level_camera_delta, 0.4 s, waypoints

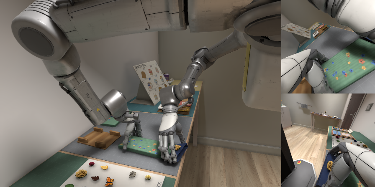R 130 398 601, 30 92 -23, -57 -2 -82, 104, tips 9 -12 131, 25 112 134, 7 111 135, -11 112 132. L -48 406 699, -2 100 -4, -42 -5 -91, 104, tips 9 11 132, 25 -111 135, 7 -110 135, -11 -111 132. Camera 426, -1 27 96, 100 4 0

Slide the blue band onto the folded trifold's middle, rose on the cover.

R501508500517502526489t498522502i499485503m500492500r501495501 L500501500500500500486t494486502i500503501m500504501r500502500
